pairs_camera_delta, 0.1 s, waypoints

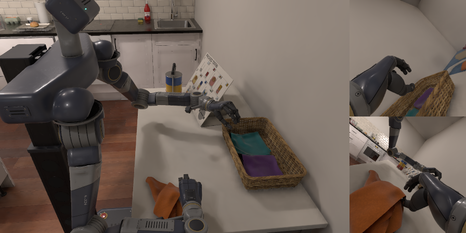R 33 272 891, -3 27 96, -3 -96 27, 26, tips 15 27 124, 24 68 125, 6 68 125, -10 40 66, -22 39 59. L 248 30 1028, 55 79 -28, -33 51 80, 35, tips 15 -22 124, 24 -72 125, 6 -72 125, -10 -40 66, -21 -39 59. Base. Camera 1604, 0 -83 -55

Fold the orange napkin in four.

R: position x=-2 y=-1 z=+1 rotation rx=+0.5 ry=-0.3 rz=+0.4 grip=-3 thumb thumb_x=+0 thumb_y=+4 thumb_z=+0 index index_x=+0 index_y=+0 index_z=+0 middle middle_x=+0 middle_y=-2 middle_z=-1 ring ring_x=+0 ring_y=+0 ring_z=-2 little little_x=+1 little_y=+0 little_z=-1 | L: position x=+0 y=+0 z=+0 rotation rx=+0.2 ry=-0.3 rz=-0.1 grip=+1 thumb thumb_x=+0 thumb_y=+0 thumb_z=+0 index index_x=+0 index_y=+1 index_z=+0 middle middle_x=+0 middle_y=+1 middle_z=+0 little little_x=+0 little_y=+0 little_z=+0 | base forward=+1 left=+0 turn_left=+0.0
